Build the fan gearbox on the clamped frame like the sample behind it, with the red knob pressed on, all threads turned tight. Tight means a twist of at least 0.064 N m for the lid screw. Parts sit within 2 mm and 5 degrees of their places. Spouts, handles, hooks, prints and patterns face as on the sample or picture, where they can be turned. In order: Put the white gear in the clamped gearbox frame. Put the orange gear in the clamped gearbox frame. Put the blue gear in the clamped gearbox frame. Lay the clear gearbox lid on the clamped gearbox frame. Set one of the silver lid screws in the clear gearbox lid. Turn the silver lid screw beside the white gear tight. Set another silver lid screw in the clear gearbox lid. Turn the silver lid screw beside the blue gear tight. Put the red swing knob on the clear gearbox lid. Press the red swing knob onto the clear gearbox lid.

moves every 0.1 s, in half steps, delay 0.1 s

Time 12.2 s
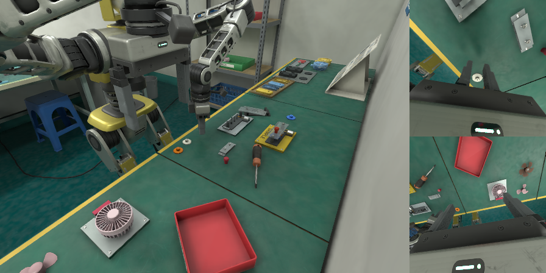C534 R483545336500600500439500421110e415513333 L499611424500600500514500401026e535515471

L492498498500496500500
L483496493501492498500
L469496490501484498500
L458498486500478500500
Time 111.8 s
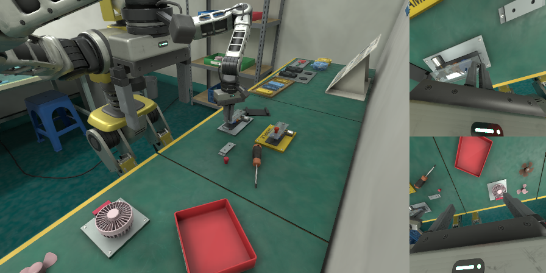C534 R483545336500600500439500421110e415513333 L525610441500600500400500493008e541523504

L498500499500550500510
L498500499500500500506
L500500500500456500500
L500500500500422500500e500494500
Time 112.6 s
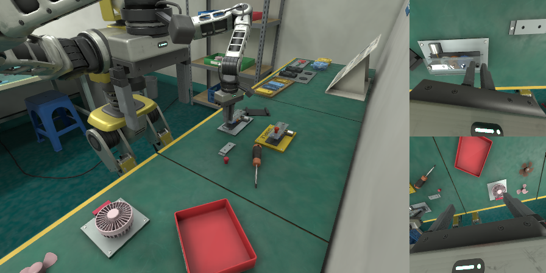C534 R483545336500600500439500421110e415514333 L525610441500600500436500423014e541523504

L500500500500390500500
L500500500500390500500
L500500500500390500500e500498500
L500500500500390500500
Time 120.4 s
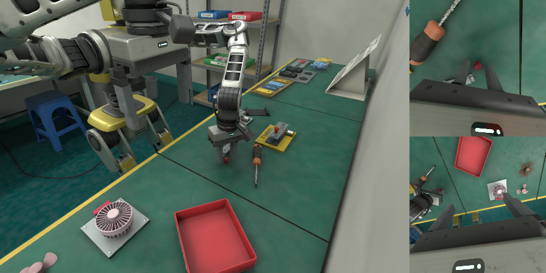C534 R483545336500600500439500421110e415513333 L519617389500600500408500461036e530533454

L500500500500498500464
hold
hold
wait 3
L500488500
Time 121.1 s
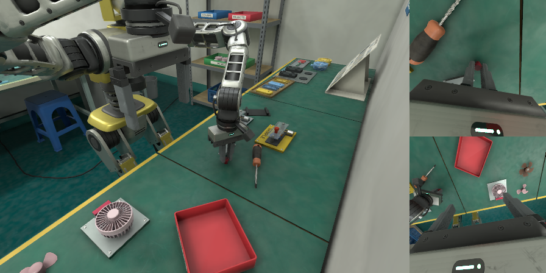C534 R483545336500600500439500421110e415513333 L519617389500600500408500460016e530533454

L500474500
L501452510
L504438525
L512448557e523450557
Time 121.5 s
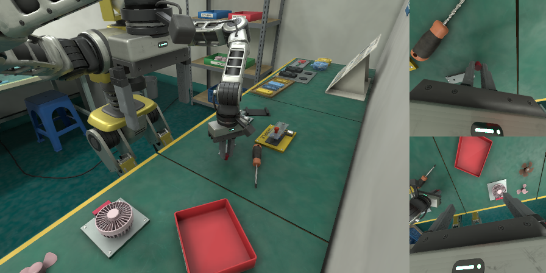C534 R483545336500600500439500421110e415513333 L520610390501600500408501460016e532527458

L516466587
L519478602
L520482607
L521486610
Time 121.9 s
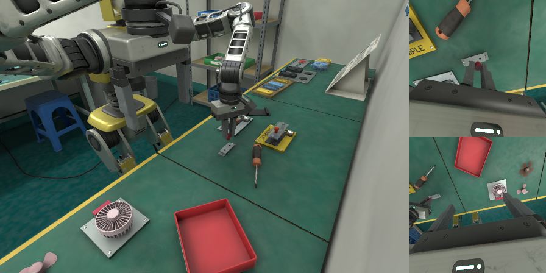C534 R483545336500600500439500421110e415513333 L524602412501600499408500460016e538520478

L521488610
L521492610e505488610
L520496607e497494608
L517500592e493502595
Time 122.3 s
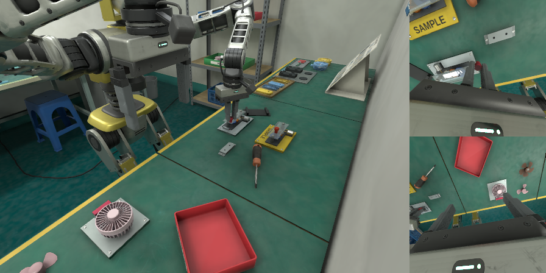C534 R483545336500600500439500421110e415514333 L527600433500600499408500460016e539517502

L515506572
L508516543
L504520518e502520522
L503514504
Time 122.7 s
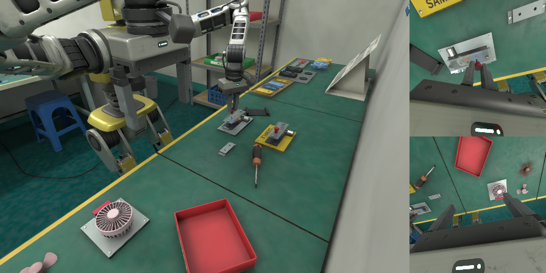C534 R483545336500600500439500421110e415513333 L530602447500600500408500460016e538520513

L500506500500498500500
hold
hold
hold
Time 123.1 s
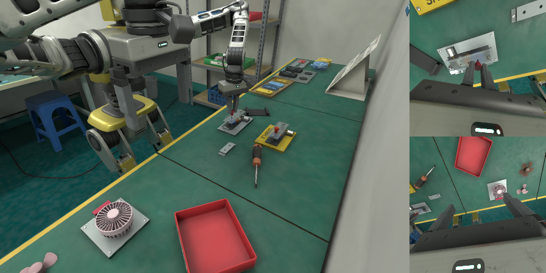C534 R483545336500600500439500421110e415513333 L530603447500600500409500459016e538521513

L500502500
L500504500
L502506501
L502508501
L500510500
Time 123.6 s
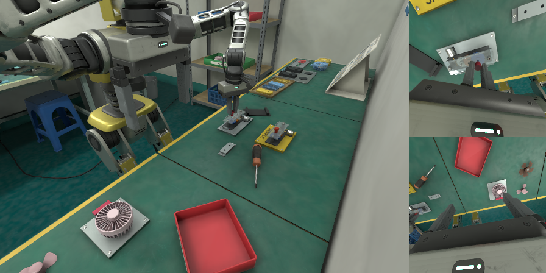C534 R483545336500600500439500421110e415513333 L530604447500600500409500459016e539522513

L498510499
L500510500
L500508500
L500506500
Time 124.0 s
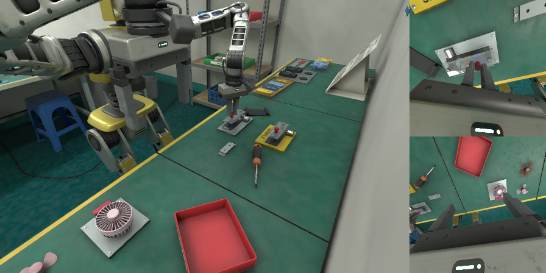C534 R483545336500600500439500421110e415513333 L530606447500600500409500459016e539523512

hold
hold
L500500500
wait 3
L500500500500500500511
hold
hold
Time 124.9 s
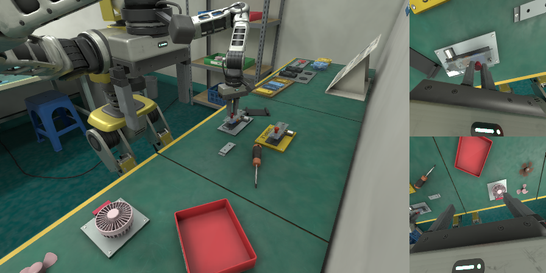C534 R483545336500600500439500421110e415513333 L530606447500600500409500459027e539523512

hold
L500498500
L500492500
L501486498
L501484498
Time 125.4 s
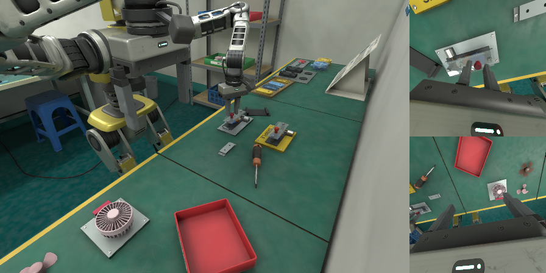C534 R483545336500600500439500421110e415513333 L530604446500600500409500459027e539522513

L500486500
hold
hold
L500500500500500500474
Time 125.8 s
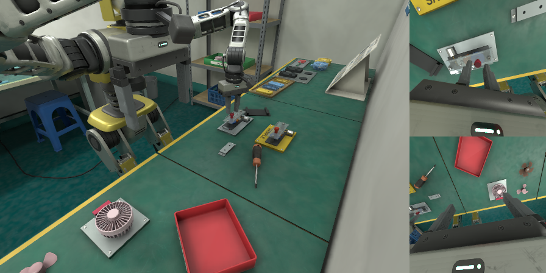C534 R483545336500600500439500421110e415513333 L530603447500600500409500459026e538522513

hold
L500502500
hold
hold
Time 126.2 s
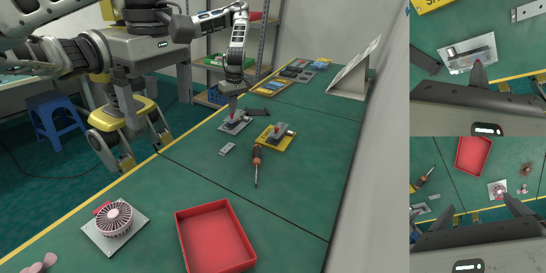C534 R483545336500600500439500421110e415513333 L530603446500600500409500459000e538522513

hold
L500502500
L500508500
L500512500
L500512500
L500518500
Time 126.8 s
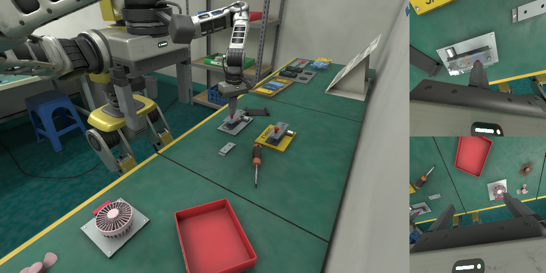C534 R483545336500600500439500421110e415513333 L530604446501600500409501459000e539522513

L500524500
L502528501
L502532501
L502534501501500503500
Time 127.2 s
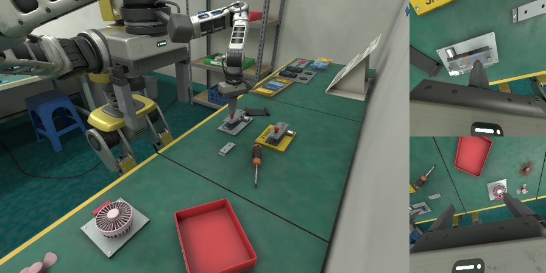C534 R483545336500600500439500421110e415513333 L530604446501600500409501459000e539522513

L502536501
hold
hold
L500524500
L500510500
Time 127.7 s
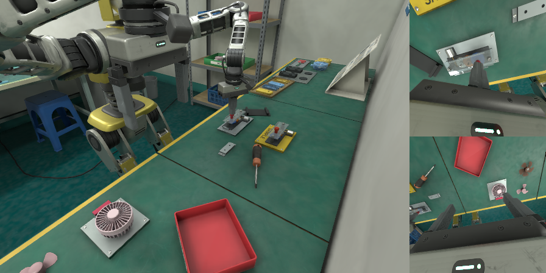C534 R483545336500600500439500421110e415514333 L530604446501600500409501459000e539523512

L500484500
L499456502499500502540
L490440513498500499540
L482446529500500500540
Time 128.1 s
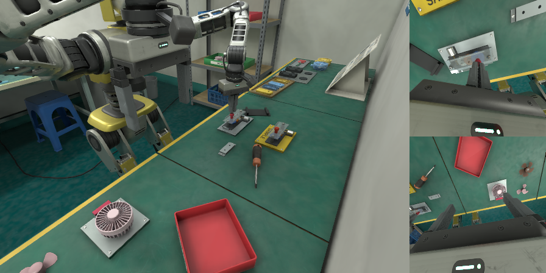C534 R483545336500600500439500421110e415513333 L529597448500600500409500459040e537520516

L471458543500500500520
L466472552e477494558
L471482543
L480490528
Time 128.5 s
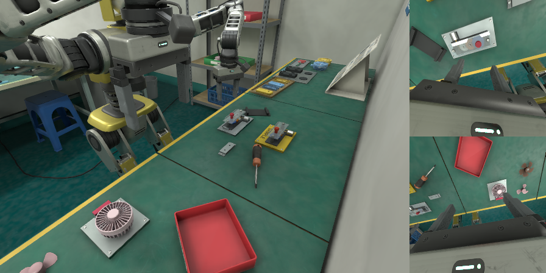C534 R483545336500600500439500421110e415513333 L522590457500600500409500459060e533519527

L491496511
hold
hold
hold
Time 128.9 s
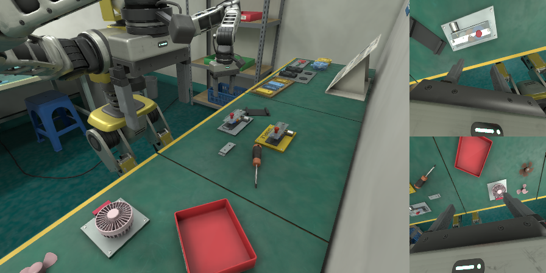C534 R483545336500600500439500421110e415513333 L521589459500600500409500459060e532519529

hold
hold
hold
hold
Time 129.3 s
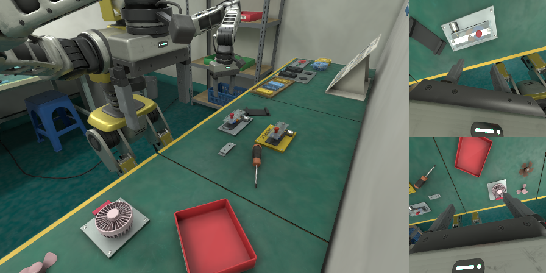C534 R483545336500600500439500421110e415513333 L521589459500600500409500459060e532519529

hold
hold
hold
hold
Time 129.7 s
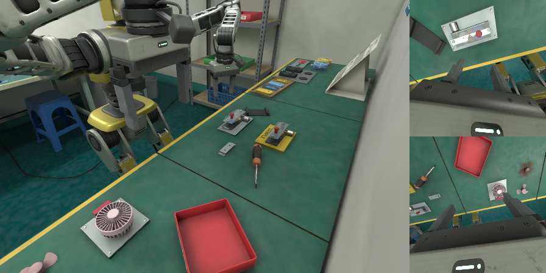C534 R483545336500600500439500421110e415513333 L521589459500600500409500459060e532519529

done
